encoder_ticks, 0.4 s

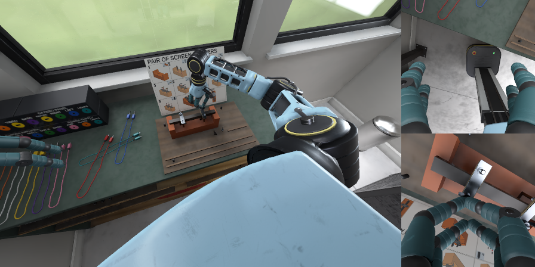R joints 46 53 -45 94 65 -99 -69, 494 -315 135, 0 0 -100, -15 99 0, 0, tips 18 -8 128, 19 2 126, -19 6 128, -19 -6 128. L joints 134 58 -105 121 -59 98 -28, 360 199 379, 0 0 -100, 0 -100 0, 112, tips 19 66 131, 19 -66 131, -19 -66 131, -19 66 131. Torso joints 745. Base. Head -36 58. Camera 108 -40 630, 42 -31 -85, -59 -81 0
2573,2646,1537,3121,2790,925,1259,0,18,-8,128,19,2,126,-19,6,128,-19,-6,128,3571,2705,852,3426,1378,3158,1734,112,19,66,131,19,-66,131,-19,-66,131,-19,66,131,745,0,0,2048,1636,2713

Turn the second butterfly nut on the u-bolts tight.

2496,2643,1639,3129,2756,895,1981,5,19,-12,130,19,11,130,-19,11,130,-19,-11,130,3571,2704,852,3425,1378,3158,1734,112,19,66,131,19,-66,131,-19,-66,131,-19,66,131,745,0,0,2048,1636,2713
